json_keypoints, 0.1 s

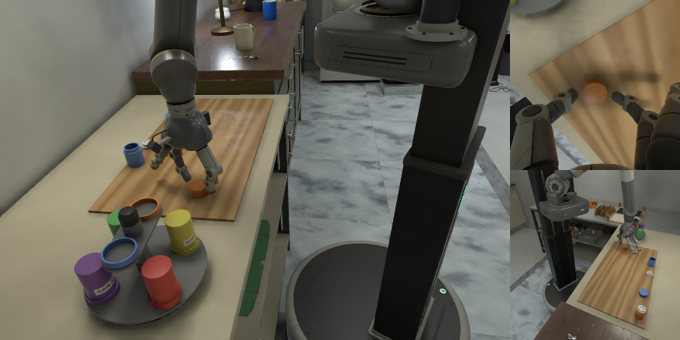R 363 344 48, 0 0 -100, 100 -8 0, 60, tips 0 -43 176, 30 125 157, 0 41 178, -30 125 157. Base. Camera -182 800 533, 52 -64 -56, -81 -58 -8
{"arm": {"points": [362.8, 344.0, 167.7, 322.8, 347.1, 47.8, 402.5, 340.9, 47.7], "thumb": [0.0, -42.6, 175.9], "index": [30.3, 124.5, 157.2], "middle": [0.0, 40.6, 177.7], "ring": [-30.3, 124.8, 157.0]}, "base": [0.0, 0.0, 0.000]}

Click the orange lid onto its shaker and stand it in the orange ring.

{"arm": {"points": [362.7, 344.1, 156.2, 333.1, 346.5, 36.2, 392.2, 341.9, 36.2], "thumb": [0.0, -32.5, 175.9], "middle": [0.0, 30.8, 177.7], "ring": [-30.3, 124.5, 156.9]}}
